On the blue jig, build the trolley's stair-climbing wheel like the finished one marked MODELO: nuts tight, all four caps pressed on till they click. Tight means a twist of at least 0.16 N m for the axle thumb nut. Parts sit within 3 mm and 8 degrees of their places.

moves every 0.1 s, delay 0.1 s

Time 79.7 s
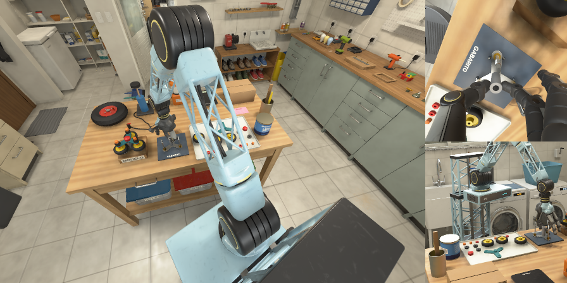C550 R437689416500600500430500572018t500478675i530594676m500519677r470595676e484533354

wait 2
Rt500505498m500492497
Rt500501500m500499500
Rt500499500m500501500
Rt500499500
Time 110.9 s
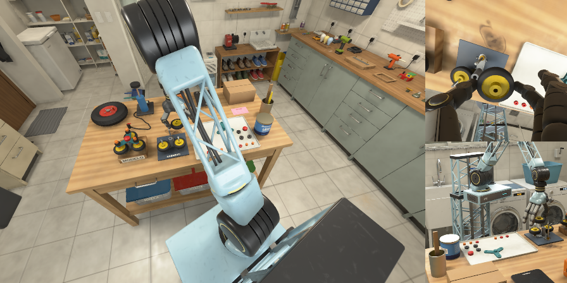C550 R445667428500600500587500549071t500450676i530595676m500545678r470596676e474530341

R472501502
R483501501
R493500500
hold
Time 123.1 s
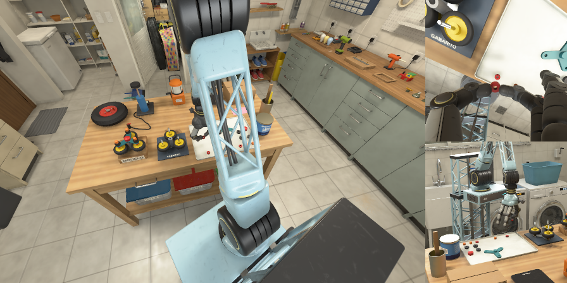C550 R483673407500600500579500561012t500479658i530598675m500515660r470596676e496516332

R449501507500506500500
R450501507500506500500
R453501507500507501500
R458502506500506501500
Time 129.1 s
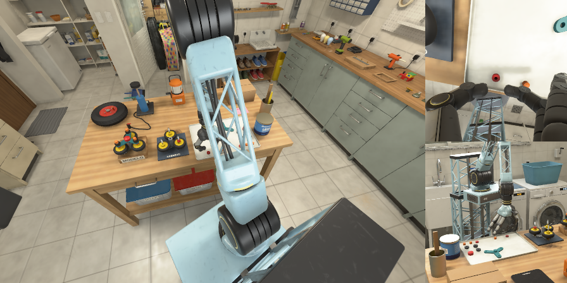C550 R496695401500600500591500541030t500472658i530619662m500525660r470624657e495524345

R501501500
Ri500503497
Ri500503497
hold
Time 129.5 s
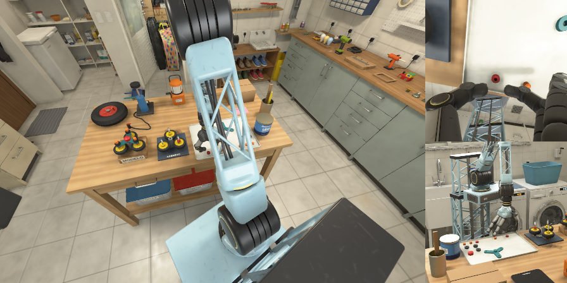C550 R496695401500600500591500541030t500472658i530616664m500525660r470624657e495524346

hold
hold
Ri500506495
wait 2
R500508499i500505496
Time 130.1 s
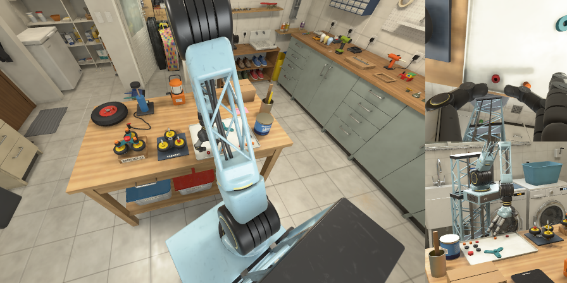C550 R496695401500600500591500541030t500472658i530618663m500525660r470624657e494524346

R500516499i500505496
R500520500i500505496
R499519500i500504496
R500515499
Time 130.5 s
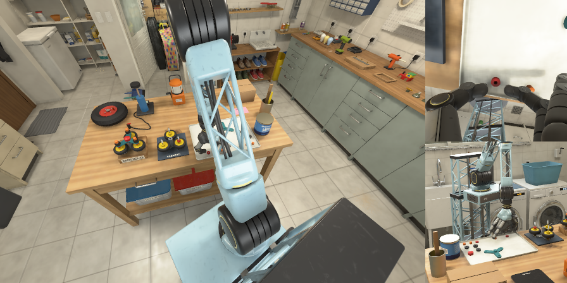C550 R496702401500600500591500541030t500472658i530623659m500525660r470624657e493529352

R500511500i500503497
R500506500i500505496
hold
Ri500502498
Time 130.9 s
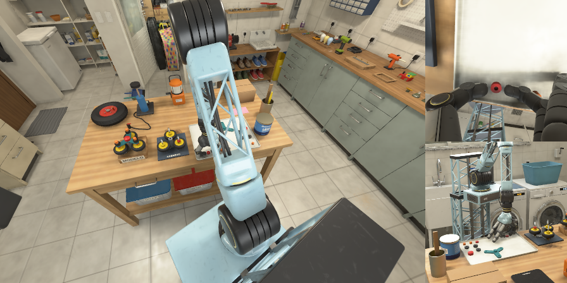C550 R496706401500600500591500541030t500472658i530624658m500525660r470624657e494530355

hold
Rt500502500m500498500
Rt500505500m500495500
hold
Rt500504500m500495500
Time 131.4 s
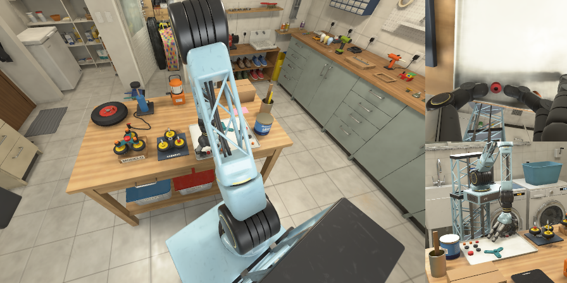C550 R496706401500600500591500541024t500475658i530625657m500523660r470624657e494530355

Rt500503500m500495500
Rt500503500m500495500
Rt500503500m500495500
Rt500500499m500498499r500500501
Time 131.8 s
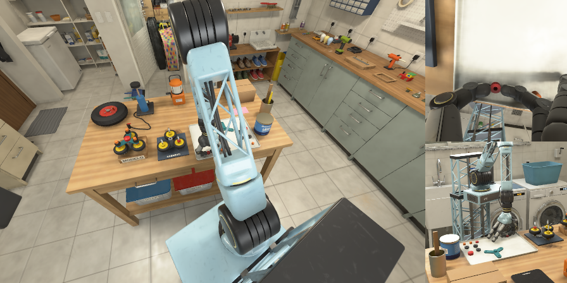C550 R496706401500600500591500541016t500478659i530625657m500518660r470624657e494530355

Rt500501498i500496504m500496497r500496503
Rt500503497i500493506m500493496r500493506
Rt500502498i500493506m500497498r500493506
R500498500t500503499i500493506m500497499r500492506
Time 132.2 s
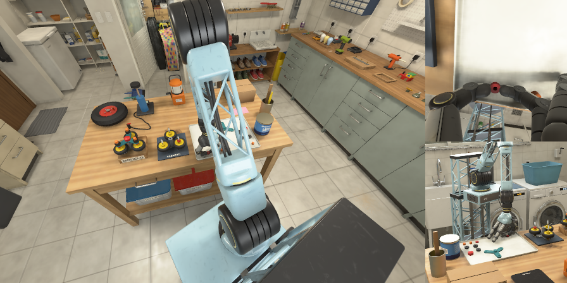C550 R496706401500600500591500541014t500478657i530620661m500516659r470620661e494530355

R500496500i500493505r500492506
R500495500i500496503m500496499r500492505
R500493500t500503499i500497502m500495499r500492505
R500486500t500504499i500495504m500494498r500492505
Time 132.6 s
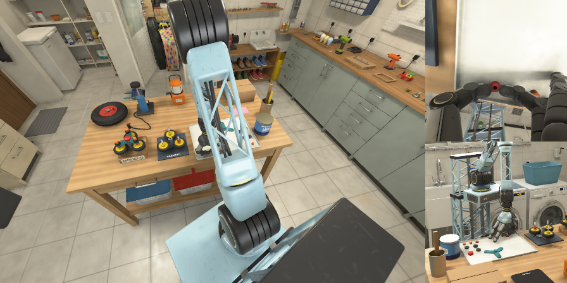C550 R496704401500600500591500541013t500479657i530613666m500515659r470610668e494529353

R499476499500499500500t500505498i500493504m500493497r500493504
R495463499500496500500r500492504
R490453500499492500500t500506498i500499501m500492497r500492504
R482451501499485500500r500493504
